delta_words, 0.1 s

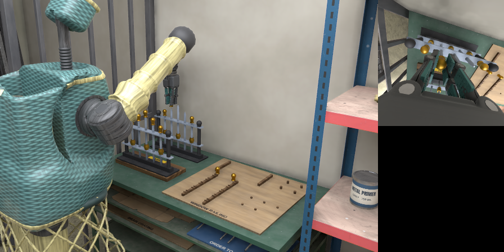R -97 619 2175, -1 100 0, 77 1 -64, 20. Base. Camera 915, 0 33 94, 100 0 0

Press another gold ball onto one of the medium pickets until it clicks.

R down 9 close 20 B500500500
